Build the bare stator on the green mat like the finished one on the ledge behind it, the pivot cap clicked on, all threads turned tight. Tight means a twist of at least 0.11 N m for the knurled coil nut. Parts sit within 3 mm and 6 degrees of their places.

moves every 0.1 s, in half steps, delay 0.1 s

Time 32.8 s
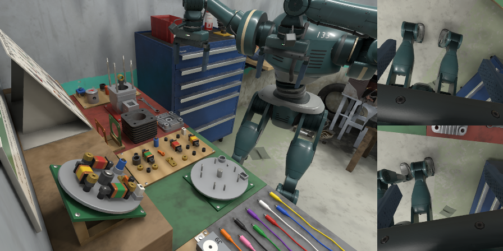C533 R508574471500600501416500554110e504513546 L575569429500600499415500553110e640523393

hold
R500498500 L510504503500502500500
R500492500 L528508507500506500500
R500486500 L545514510502508501500
R502480501 L557518514502510501500
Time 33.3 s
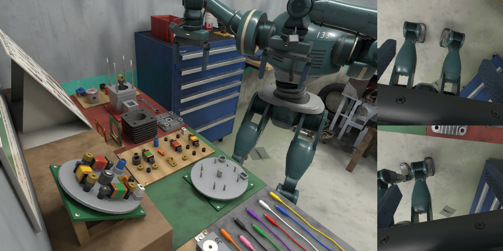C533 R508573471500600501416500554110e504513546 L580570430500600500417500556110e644524391

R500480500 L556518513500510500500
R500486500 L543514511498508499500
R500492500 L523508506
L509502502501502498500
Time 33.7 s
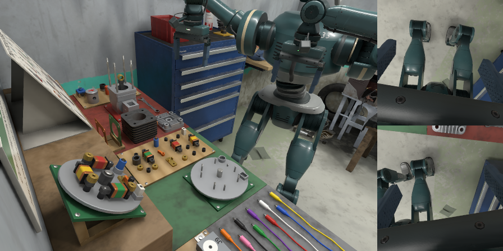C533 R508570471500600501416500554110e505512546 L590573433500600499421500561110e650526389

hold
hold
hold
B503496496
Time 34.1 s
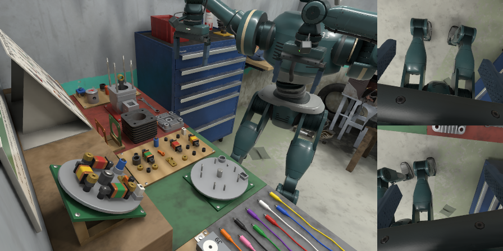C533 R508570471500600501416500554110e505512546 L590573433500600500421500561110e650526389

B509491489
B515484482
B520478477
B524473472
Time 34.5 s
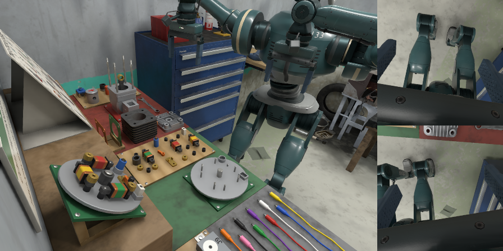C533 R498569475500600501418499558110e499512550 L578573433500600500424500565110e636526386

B527470467
B529467463
B531465461
B531464461
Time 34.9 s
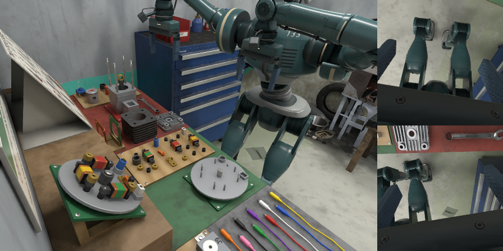C533 R477570486500600501425500566110e486512561 L552573436500600500432500573110e604526383

B531464462
B529466464
B527469467
B524474471
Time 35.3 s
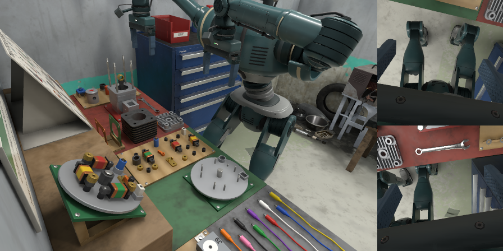C533 R456570501500600500433500574110e473512574 L525573442500600500440500580110e571526383

B520478476
B515483481
B509490488
B504496495
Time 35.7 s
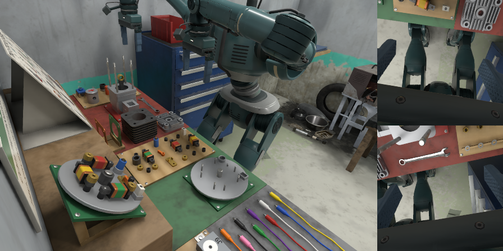C533 R446570509500600500438500578110e467512581 L511573446500600500445500584110e554526385

hold
hold
hold
hold
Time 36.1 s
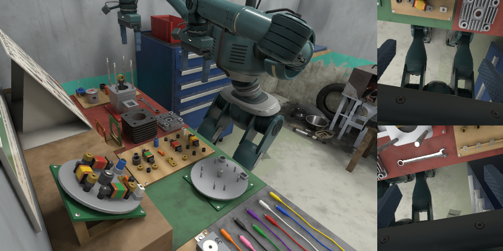C533 R446570509500600501438500578110e467512581 L511573446500600500445500584110e554526385

E501500
E515501
E543504
E577507
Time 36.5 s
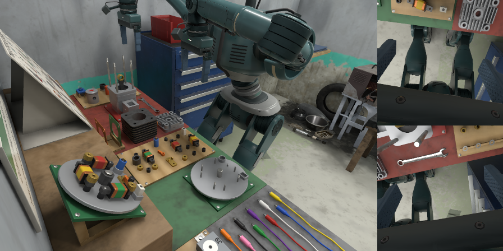C533 R446570509500600501438500578110e467512581 L511573446500600500445500584110e554526385

E607510
E625511
E627511
E613510
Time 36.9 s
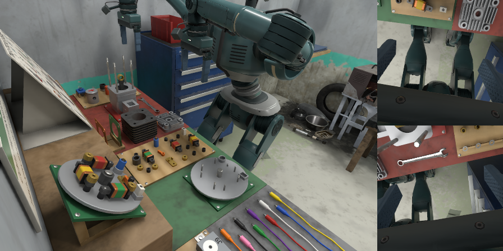C533 R446570509500600501438500578110e467512581 L511573446500600500445500584110e554526385

E585507
hold
hold
hold
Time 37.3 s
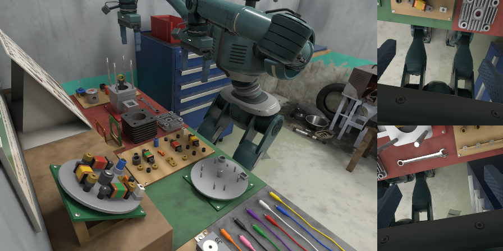C533 R446570509500600501438500578110e467512581 L511573446500600500445500584110e554526385

hold
hold
hold
hold
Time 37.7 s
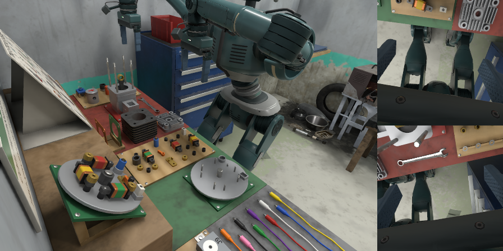C533 R446570509500600501438500578110e467512581 L511573446500600500445500584110e554526385

L487500488500500500460
L471502477500500500460
L461520468500500500460
L458542465500500500460
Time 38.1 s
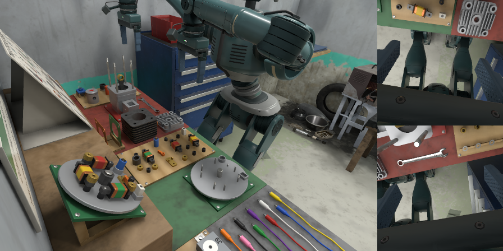C533 R446570509500600501438500578110e467512581 L507574443500600500445500584096e554527385

L467570472500500500460
L480594482500500500460
L487604490498500501460e496548491
L491604493499500503460e494548496
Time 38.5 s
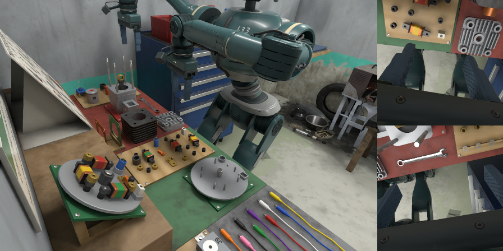C533 R446570509500600501438500578110e467512581 L501591437501600500445500584060e552536383

L494602496501500502467e495548498
L497600497
L497588499
L500572500
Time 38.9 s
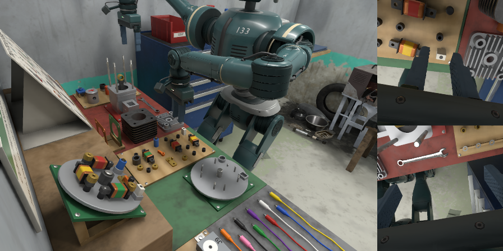C533 R446570509500600501438500578110e467512581 L500616437500600500445500584022e550549383

L500554500
L499536498
L497518499
L500506500
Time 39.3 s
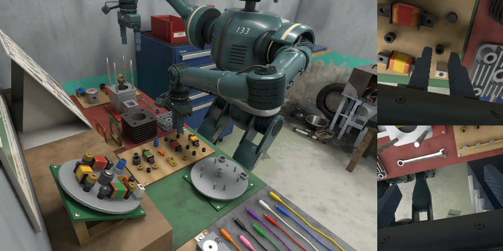C533 R446570509500600501438500578110e467512581 L499624437500600500445500584022e550554383

hold
hold
hold
L503504501
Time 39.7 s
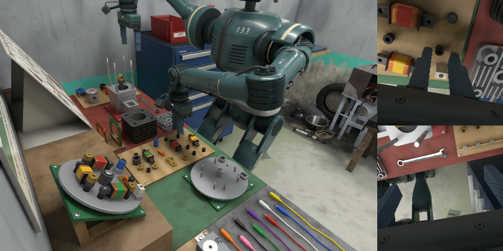C533 R446570509500600501438500578110e467512581 L500624437500600500445500584022e550554383

L505510502
L503516501
L500520500
L500520500
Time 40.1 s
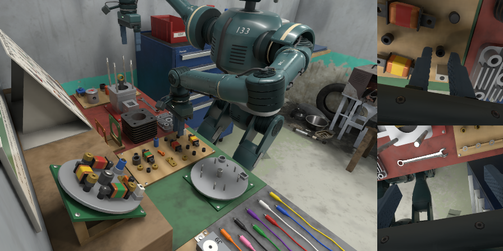C533 R446570509500600501438500578110e467512581 L500627437500600500445500584022e550555383

L500520500
L500516500
L500510500
hold
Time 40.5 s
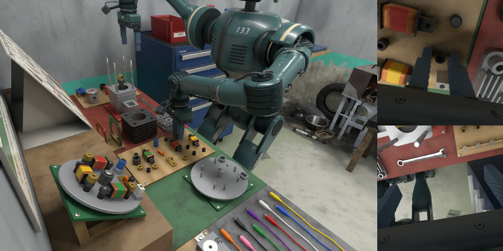C533 R446570509500600501438500578110e467512581 L500631437500600500445500584022e550558383

hold
hold
L500500500500498500478
hold
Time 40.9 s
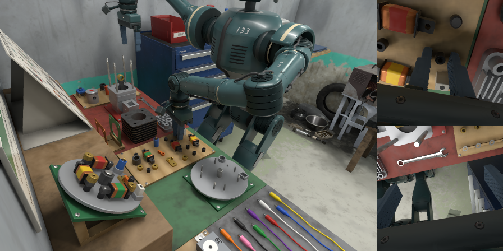C533 R446570509500600501438500578110e467512581 L500631437500600500445500584022e550558383

hold
hold
hold
hold
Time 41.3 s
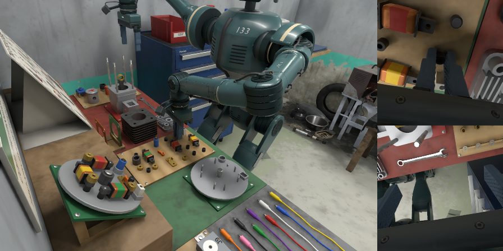C533 R446570509500600501438500578110e467512581 L500631437500600500445500583012e550558383

L500490500
L500474500
L504454499
L508434493
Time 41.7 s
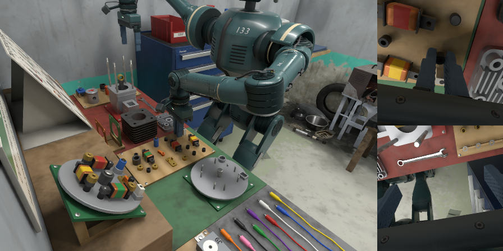C533 R446570509500600501438500578110e467512581 L500625437500600500445500583012e551555383

L521430477499496498500
L539440452499492498500
L553460433500488500500
L562480423500486500500
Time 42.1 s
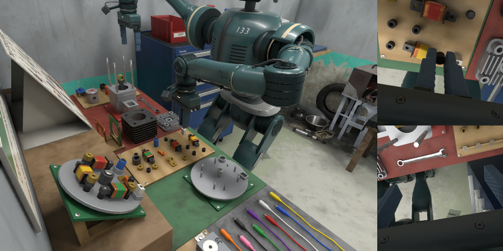C533 R446570509500600501438500578110e467512581 L508613427500600500440500580012e563548376

L563494421500486500500e604490469
L562500419500486500500
L564500418499486498500
L565502420499486498500
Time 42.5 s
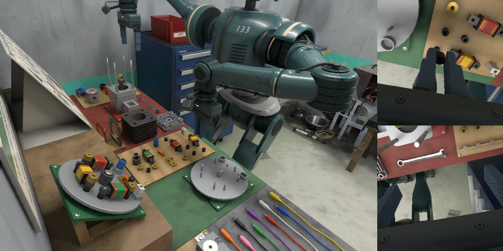C533 R446570509500600500438500578110e467512581 L522612410500600500432500573012e586547371

L563500421499486498500
L565500422499486498500
L564502423500486500500
L562502423498486501500
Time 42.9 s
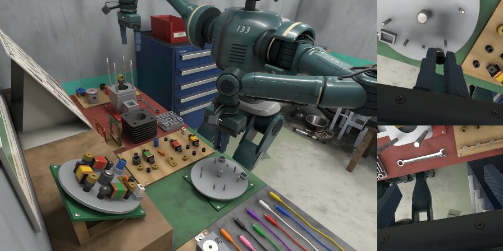C533 R446570509500600500438500578110e467512581 L534612394500600500425500566012e603548372

L556506430498488501500
L546514443499490498500
L529522460499492498500
L512528482
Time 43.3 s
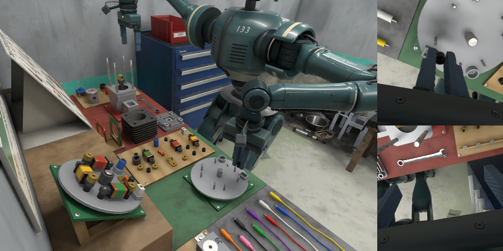C533 R446570509500600500438500578110e467512581 L546615380500600500419500559012e620550377

L501524497
hold
hold
hold
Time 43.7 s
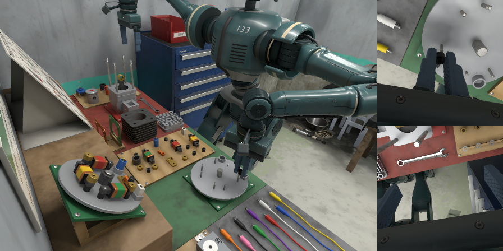C533 R446570509500600501438500578110e467511581 L546618379500600500419500559012e620551377

L498504501
L496508501
L496508501
L498508501
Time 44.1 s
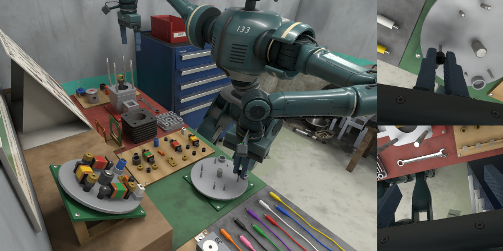C533 R446570509500600501438500578110e467511581 L546619380500600500419500559012e620551377

L500510500
L502512499
L500516500
L500520500
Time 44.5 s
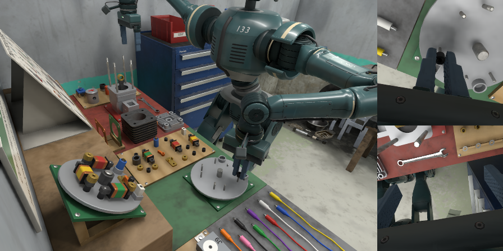C533 R446570509500600501438500578110e467511581 L546622380500600500419500559012e619552376

L500522500
L500520500
L500514500
L500508500
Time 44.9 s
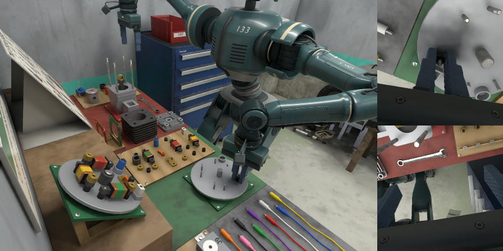C533 R446570509500600501438500578110e467511581 L546626380500600500419500559012e618553376

hold
hold
hold
L500500500500500500510
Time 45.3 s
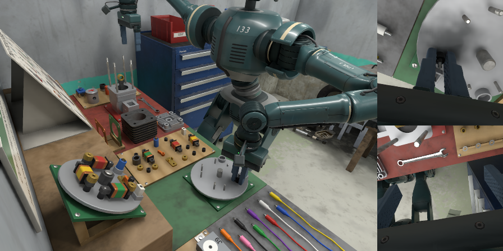C533 R446570509500600501438500578110e467511581 L546626380500600500419500559012e618553376

hold
hold
hold
L500490500
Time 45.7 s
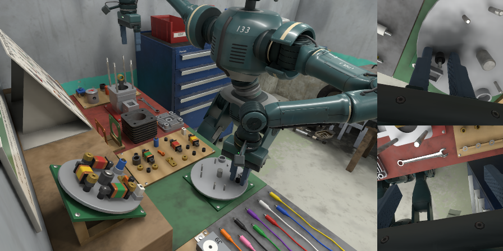C533 R446570509500600501438500578110e467511581 L546626380500600500419500559022e618553376

L500474500
Re502500499 L491464510e497486499
L476460527e480486493
L458468545e459490484
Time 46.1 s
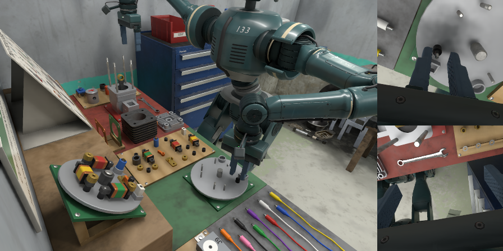C533 R446570509500600501438500578110e467511581 L543619382500600500419500559022e617551375

L443484562e430492483
L434494572
L431498575
L433502575
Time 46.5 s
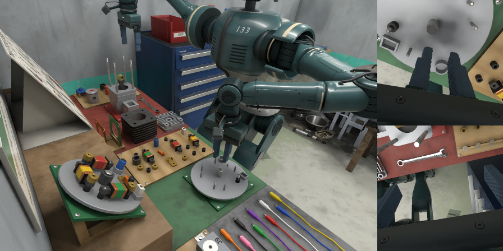C533 R446570509500600501438500578110e467511581 L530617397500600499419501559022e599550371

L434506572
L440512565
L451518554e427502506
L467524537e449506508
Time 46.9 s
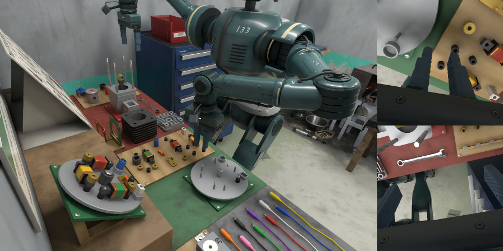C533 R446570509500600501438500578110e467511581 L517620411500600500419501559022e579551372

L483528518
L495524504
L500510500
hold
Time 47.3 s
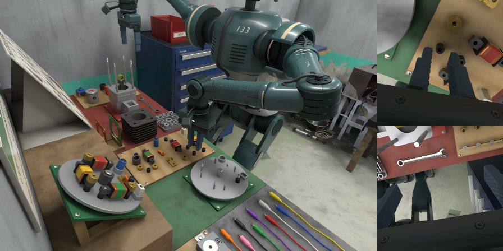C533 R446570509500600501438500578110e467511581 L515624414500600500419500559022e576553373

L500500500
hold
hold
L500506500
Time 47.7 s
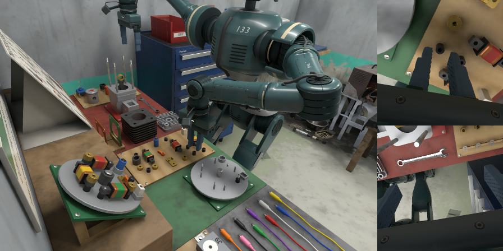C533 R446570509500600501438500578110e467511581 L515624414500600500419500559022e576553373

L500510500500502500500
L500516500
L500520500
L500522500
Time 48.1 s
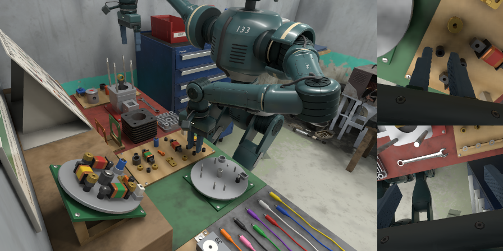C533 R446570509500600501438500578110e467511581 L515627414500600500420500560022e575555373

L500520500
L500514500
L500510500
hold
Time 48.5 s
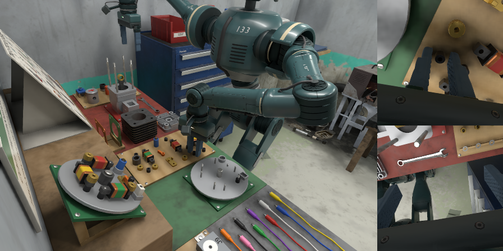C533 R446570509500600501438500578110e467511581 L515631414500600500420500560022e575556373

hold
hold
L500500500500500500478
hold
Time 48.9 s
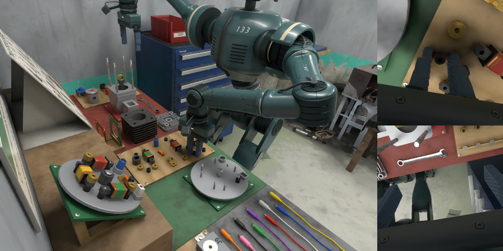C533 R446570509500600501438500578110e467511581 L515631414500600500420500560021e575557373

hold
hold
hold
hold
